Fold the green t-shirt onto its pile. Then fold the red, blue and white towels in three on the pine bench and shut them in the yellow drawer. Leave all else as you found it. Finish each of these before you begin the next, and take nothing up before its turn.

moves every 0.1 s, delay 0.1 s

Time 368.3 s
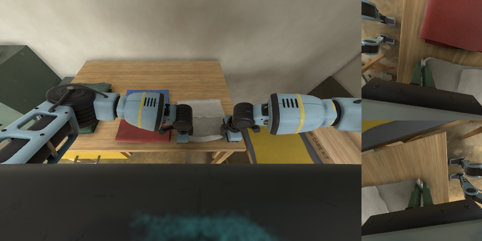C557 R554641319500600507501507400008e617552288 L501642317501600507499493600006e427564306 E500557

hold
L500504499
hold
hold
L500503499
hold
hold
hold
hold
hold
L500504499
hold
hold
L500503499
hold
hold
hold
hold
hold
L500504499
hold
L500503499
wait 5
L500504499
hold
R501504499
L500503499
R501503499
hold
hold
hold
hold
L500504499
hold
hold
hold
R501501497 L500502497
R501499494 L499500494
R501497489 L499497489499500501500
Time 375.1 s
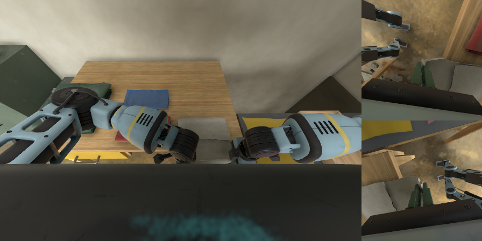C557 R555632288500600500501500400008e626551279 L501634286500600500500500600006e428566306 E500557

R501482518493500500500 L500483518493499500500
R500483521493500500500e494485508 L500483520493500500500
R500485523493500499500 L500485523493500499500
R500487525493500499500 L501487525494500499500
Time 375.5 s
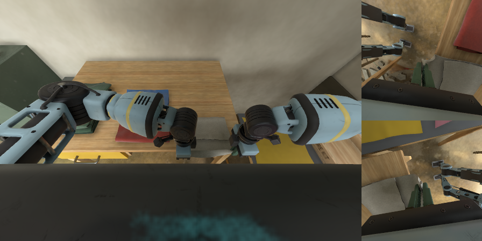C557 R555625296500599489501489401008e624546281 L501627294500600490500510600005e425562307 E500557

R501490526492500500500 L500490526493500500500
R500492528492500500500 L501492528493500500500
R501495529493500500500 L501495528494500500500e504495502
R500498529493500500500 L501497529494500500500e507496502
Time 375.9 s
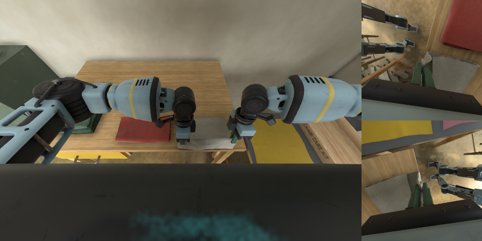C557 R555621307500597477501477403008e620543286 L501623306500598480500520598005e424560307 E500557

R500500529493501499500 L500499529494500500500e509499501
R501503528493500499500 L500503528493499500500e511503500
R500506527493500500500 L501506527493499499500e514504500
R500509525493500500500 L501509526494500500500
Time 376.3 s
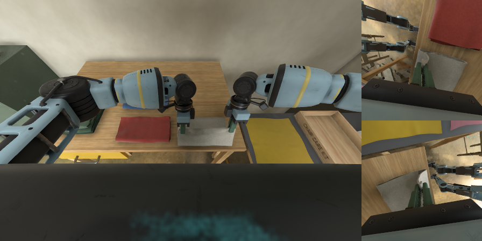C557 R555621319500594467501467406008e613544293 L501624318500595470499530595005e428559308 E500557

R500511524494500499500 L501510525494500500500
R501513521494500499500 L500513522494500500500
R501515519493500500500 L500514520494500499500
R500516516493500500500 L501515517494500500500
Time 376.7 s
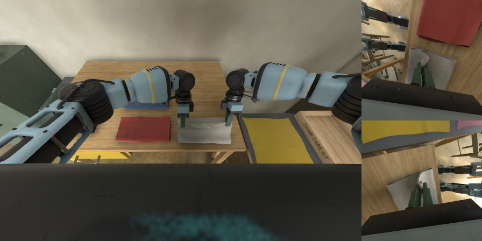C557 R555626329501590457501457410008e603549299 L501629328501592461499539592005e437562307 E500557

R500516513494500500500 L501515513494500500500
R500514509495500500500 L501513509496500500500
R500511506497500499500 L500511506497500500500
R500507503498500499500 L500508503498500500500
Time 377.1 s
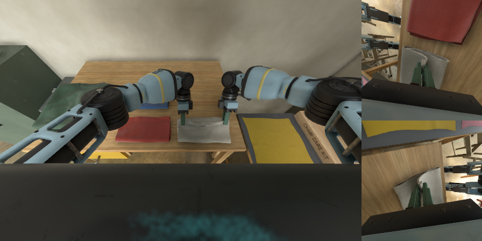C557 R555633334500586449501449414008e593555302 L501635333501588453500547588005e447565305 E500557

R500505502 L500504502499500500500
R500502501499500500500 L500502501
R500501500
hold
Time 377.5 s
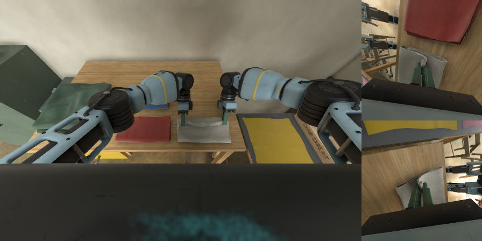C557 R555634335501585447500447415008e590557303 L501637333501588452500548588005e452566304 E500557

L500500500499500500500
hold
hold
hold
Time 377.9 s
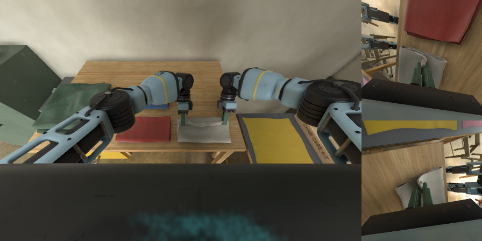C557 R555635335501585447500447415008e590558303 L501637333501587451500549587005e452567304 E500557

R501499503502500500500e500495502 L498499503501500500500
R501499506503500500519 L496499506503500500521
R501499507503500501500 L496499507504500500500
R501499505502500501500 L497498506503500500500
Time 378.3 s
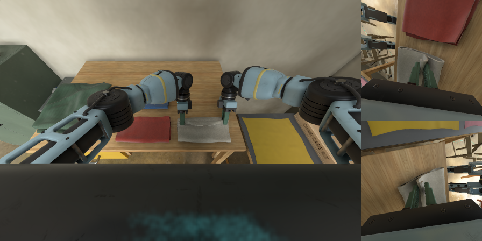C557 R555634337501586449500449414024e590556304 L500636335501589454500546589020e451566304 E500557

R501498504503500500500 L499497504503500501500
R501497504503500500500 L500497503503500500500
R500497505504500500500 L499498504504500500500
R500498506505500500500 L499498506504499500500
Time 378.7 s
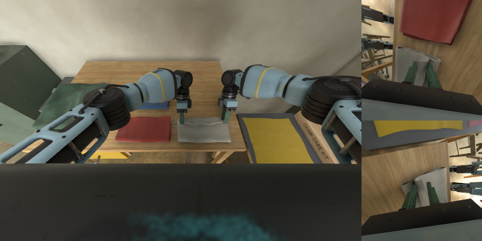C557 R555633338500588453501453412027e591555303 L500635337501591458500542591026e449565305 E500557

R500498507506500500500 L500499506505500500500
R500499508506500500500 L501499507506500500500
R500499509507500500500 L500499510508500500500
R500500511509500500500 L499500512509500500500
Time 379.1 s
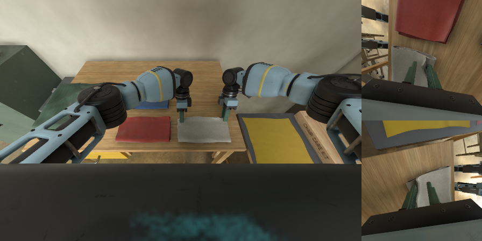C557 R555633342500592461501461408027e593553303 L500635340501594466499534594026e446564306 E500557

R500500513510500500500 L499500513510500500500e493493504
R500500514510500500500 L500500514510500500500
R500500515509500500500 L500500515509500500500
R500500515509500500500 L500500515509500500500
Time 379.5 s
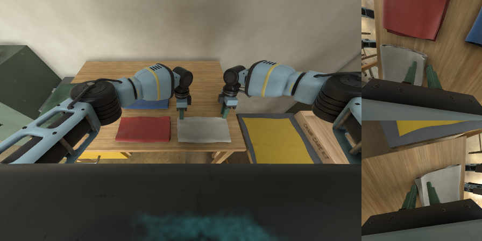C557 R555632347500597475500475403027e595552302 L499634346500598480499520598026e443561307 E500557

R500500514510500501500 L500500514510500500500
R500499513510500501500e506493498 L500500512510500500500
R500496511511500500500 L500496511509500500500
R499490510511499500500 L500491510509500500500
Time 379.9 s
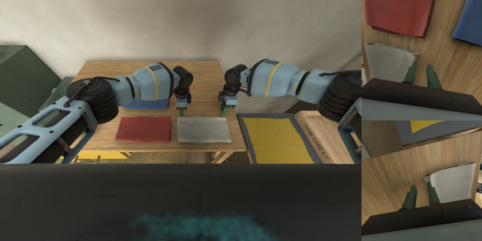C557 R555632353500599489500489401027e597550302 L500634351500600494499506600026e442560307 E500557

R500484509512500500500 L499484509510500500500
R500478510512500500500 L499478508510500500500
R500474508511500500500 L499474508509500500500e490481504
R500474507510500500500 L500474507508500500500
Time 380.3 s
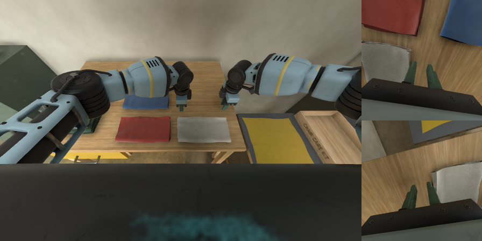C557 R555625357500600506501506400027e602545300 L499626356500600508499492600026e437556309 E500557

R500483504506500501500 L501483504
R500495501502500501500
R500500501 L500501500500500500500
hold
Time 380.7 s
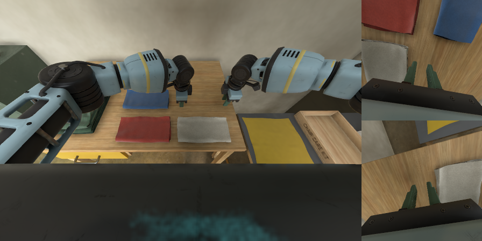C557 R555619359499599514501514401027e605541298 L499621357500599514499486599026e435551309 E500557

hold
hold
B500502500
B500506500
B499510500
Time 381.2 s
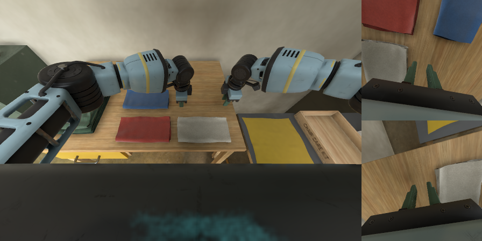C557 R555619359499599514501514401027e605541298 L499621357500599514499486599026e434551309 E500557

B499515500
B498519500
B498523500
B498526500
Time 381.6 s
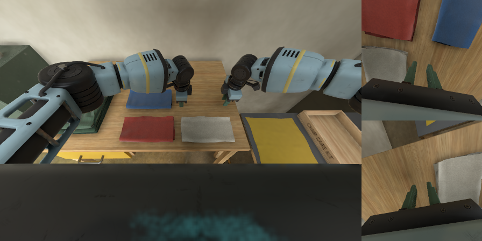C557 R555619359499599514501514401027e605541298 L499621357500599514499486599026e434551309 E500557

B498529500
B498531500
B497533500
B497536500
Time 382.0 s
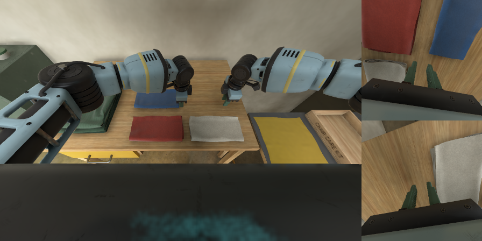C557 R555619359499599514501514401027e605541298 L499621357500599514499486599026e434551309 E500557

B497537500
B497538500
B497538500
B497539500
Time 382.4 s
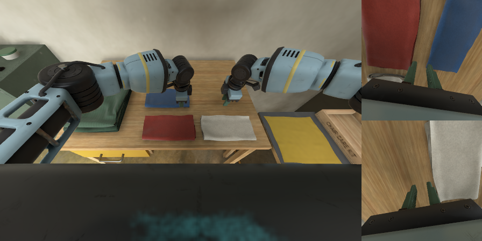C557 R555619359499599514501514401027e605541298 L499621357500599514499486599026e435551309 E500557

B497538500
B497537501
B497535501
B497533500
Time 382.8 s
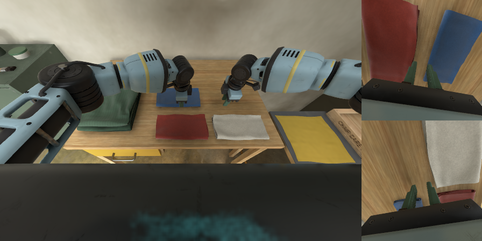C557 R555619359500599514501514401027e606541298 L499621357500599514499486599026e435551309 E500557

B498530500
B498528500
B498525500
B498521500
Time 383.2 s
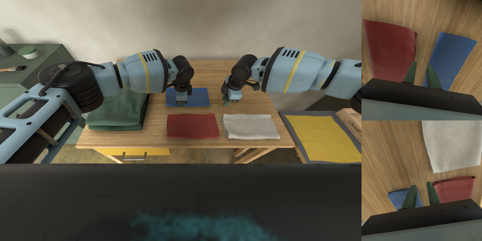C557 R555619359500599514501514401027e605541298 L499621357500599514499486599026e435551309 E500557

B499517500
B499513500
B499509500
B500505500
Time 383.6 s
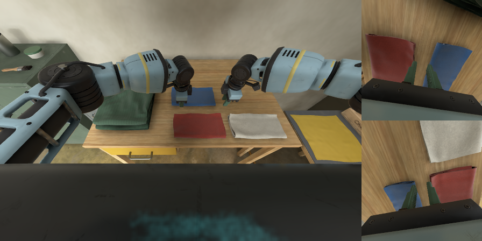C557 R555619359500599514501514401027e606541298 L499621357500599514499486599026e435551309 E500557

hold
hold
hold
hold
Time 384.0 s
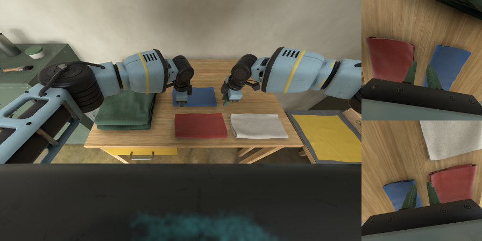C557 R555619359499599514501514401027e605541298 L499621357500599514499486599026e435551309 E500557

hold
hold
hold
R500500499500500500536 L499500497500500500510
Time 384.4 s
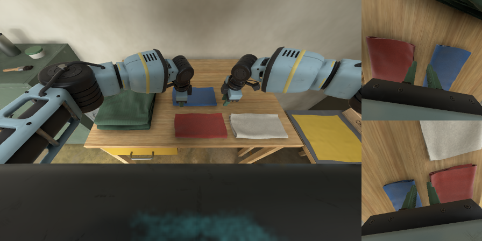C557 R555619359499599514501514401027e605541298 L499621357500599514499486599026e435551309 E500557

R500500498 L498500493
R500501496 L496500486
R499501495 L495501480
R499502492499500500500 L493502473499500499500
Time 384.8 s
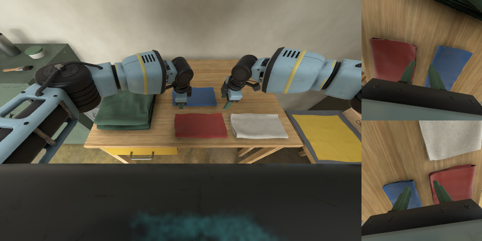C557 R555619358499599514501514401063e606541297 L499621354500599514499486599036e432551309 E500557

R499502490 L490503467
R498502489 L487504462498500499500
R498502488 L486506460e475500496
R499503487499500500500 L485507460499500499500e475500495
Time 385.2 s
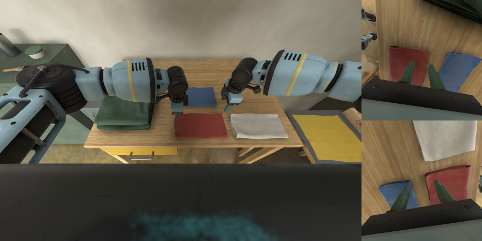C557 R555620354499599513501513401063e607541296 L495622341502599513499487599036e422551308 E500557

R499503487 L484507461499500499500e476502494
R499502487499500500500 L483508463498501499500e477504493
R498503487499500500500 L483509465498501499500
R498503487499500500500 L483510468
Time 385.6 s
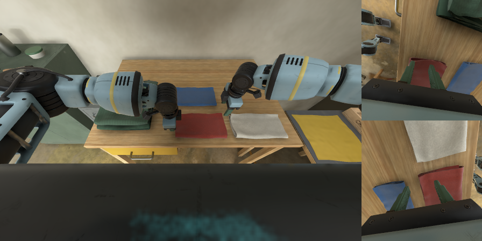C557 R554621348500599512501512401063e610541295 L488625324504599512499488599036e411552306 E500557

R499503487499500500500 L482511470499500499500
R499502487499500500500 L480513470503500498500
R498502487 L479516470507501497500
R498503487499500500500 L477520470508501497500
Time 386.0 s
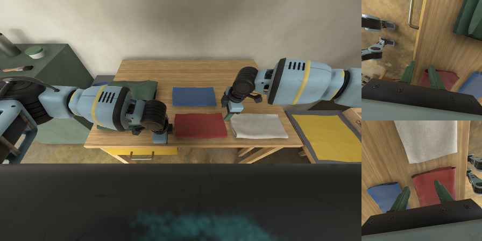C557 R554622343500599511501511401063e611542293 L480629311506599513499487599036e402555302 E500557

R499503487 L476524471508501497500
R499503487499500500500 L475526473508501497500
R499503487e502498499 L475526477509501497500e475518477
R498503487499500500500 L475526482509501497500
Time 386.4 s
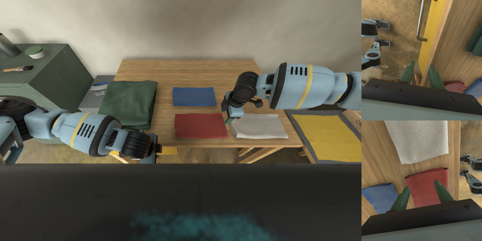C557 R553623337500599510501510401063e613542292 L470639298511596525500475597036e390563293 E500557

R498502488499500500500 L475524487509501496500
R499502488 L475521493510501496500
R499502487499500500500 L476518497512501496500
R499503487 L476516499513502496500
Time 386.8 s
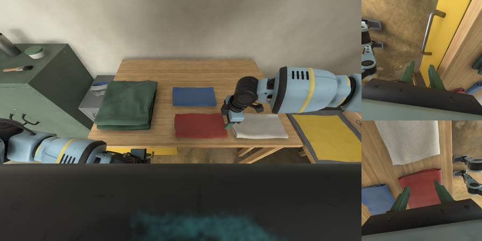C557 R552624332500600509501509400063e614542291 L459649292516591538500461592036e379570281 E500557

R498503487499500500500 L477515500513502496500
R498502488 L478513501512502497500e480506466
R499502490499500500500 L480510501511502497500
R500502492 L483508501509501498500
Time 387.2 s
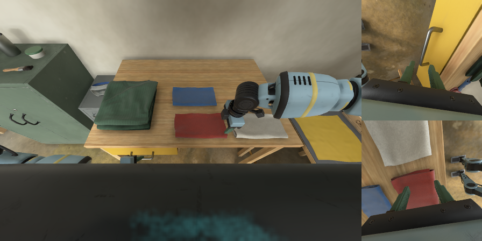C557 R552625327500600508501508400063e616543290 L449656292522582554500445584036e370573267 E500557

R500502493 L487506500507501498500
R500501496 L492504500
R500501497 L495502500503501499500
hold
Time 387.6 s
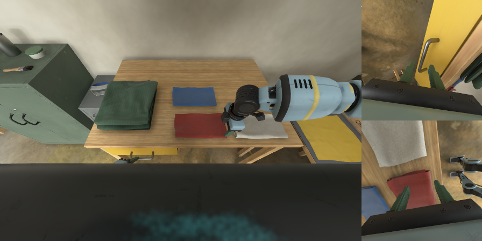C557 R552626324500600507501507400063e616543290 L443659292525575561500437578036e366573260 E500557

hold
L500500501
hold
L500501501500500500494
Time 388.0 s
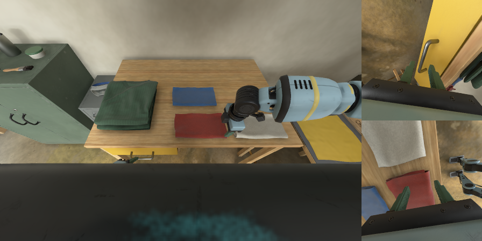C557 R552626323500600507501507400063e616543290 L443659292526574562500436576036e366573259 E500557

L502504504
L504508508
L505512512
L505514514500499500500
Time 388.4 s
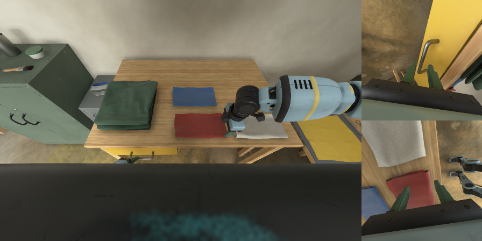C557 R552626323500600507501507400063e616543290 L443661294526574562500436576030e367574261 E500557

L505515515
L505514513
L504512510
L503509507
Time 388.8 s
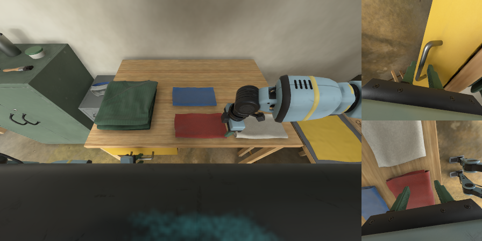C557 R552626323500600507501507400063e616543290 L446667300525574563499436576030e371578265 E500557

L502505504
hold
hold
hold
L500500501500500500470
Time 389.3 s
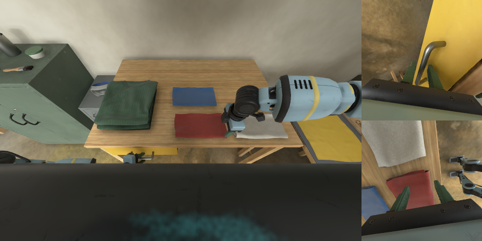C557 R552626323500600507501507400063e616543290 L447669302525574563499436577030e373580266 E500557

hold
L500500500
hold
hold
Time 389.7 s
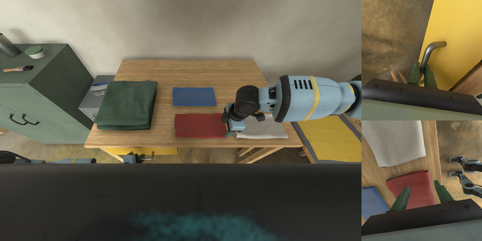C557 R552626323500600507501507400063e616543290 L447670302525574562499436577012e373580266 E500557

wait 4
L500499499
L500499498
L500499496
L500499493
L500499490
L500499487
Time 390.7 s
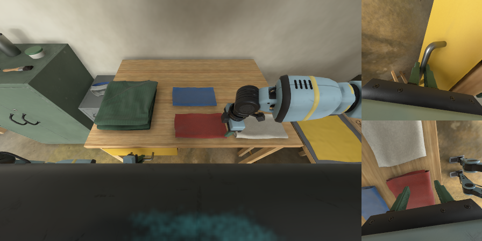C557 R552626323500600507501507400063e616543289 L447670300525574562499436577012e373580265 E500557

L500500484
L500500480
L499500477
L499500474
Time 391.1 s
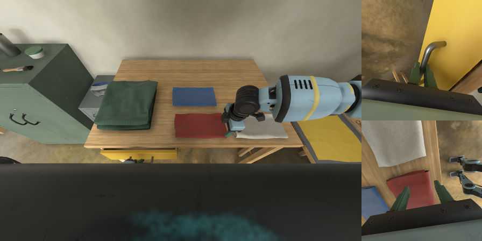C557 R552626323500600507501507400063e616543289 L447670293525574563499435576012e372581262 E500557

L499500471499500500500
L499500469
L499500467
L499500466
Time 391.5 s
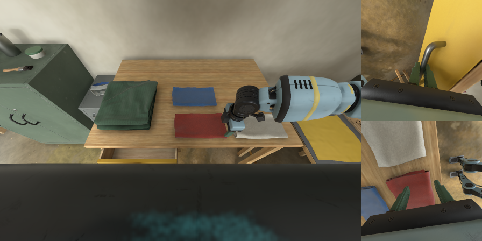C557 R552626323500600507501507400063e616543289 L447670282525574563499435576012e370584257 E500557

L499500465
L499500465
L498500466
L498500467
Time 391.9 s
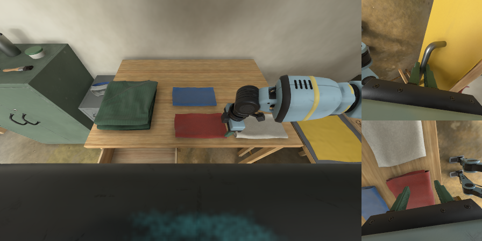C557 R552626323500600507501507400063e616543289 L447669268525574563499435576012e370587251 E500557

L498500469
L498500471
L498501473
L498501475
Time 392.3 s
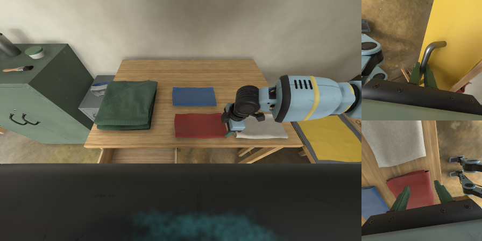C557 R552626323500600507501507400063e616543289 L447669256525574563499435576012e370589245 E500557

L498501478
L498501480
L497501482
L497501483
